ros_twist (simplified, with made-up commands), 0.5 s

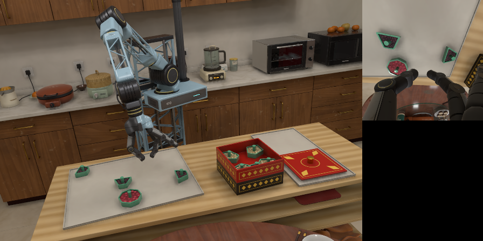R 619 -430 162, 20 4 -98, 26 96 9, 20, tips 0 -23 176, 30 125 157, 0 21 178, -30 125 157. Base. Camera 1674 -870 782, -79 47 -39, 54 84 -9

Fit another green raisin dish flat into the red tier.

twist: {linear: {x: -0.130, y: -0.161, z: -0.083}, angular: {x: -0.05, y: -0.19, z: 0.11}}
gripper: {position: 0.020}
thumb: {thumb_x: 0.000, thumb_y: 0.000, thumb_z: 0.000}
index: {index_x: 0.000, index_y: 0.000, index_z: 0.000}
middle: {middle_x: 0.000, middle_y: 0.000, middle_z: 0.000}
ring: {ring_x: 0.000, ring_y: 0.000, ring_z: 0.000}
cmd_vel: {linear: {x: 0.000, y: 0.000}, angular: {z: 0.000}}
